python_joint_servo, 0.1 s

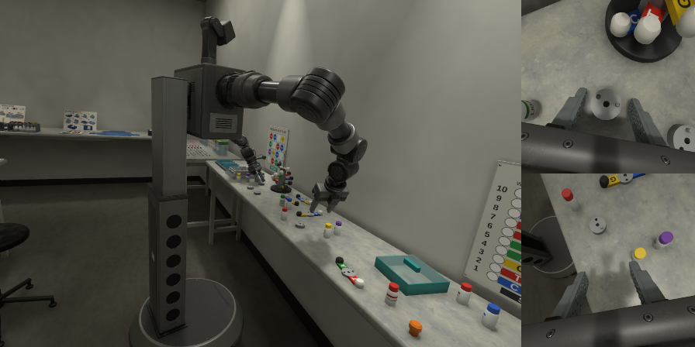R joints 88 97 -121 112 -42 14 -147, 304 -491 134, 19 47 -86, 93 -37 1, 58. L joints 60 45 -99 92 -26 -12 -111, 539 218 24, 32 -44 -84, -81 -58 0, 58. Torso joints 842. Base. Camera -413 -1085 467, 57 79 -24, 82 -56 9
right.servo_j([1.535, 1.693, -2.117, 1.948, -0.729, 0.242, -2.560])
right.gripper.move(0.058)
left.servo_j([1.052, 0.779, -1.726, 1.603, -0.461, -0.212, -1.942])
left.gripper.move(0.058)
torso.move(0.842)
base.move(0.000, 0.000, 0.000)

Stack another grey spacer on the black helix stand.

left.servo_j([1.041, 0.771, -1.728, 1.584, -0.450, -0.206, -1.951])
left.gripper.move(0.035)
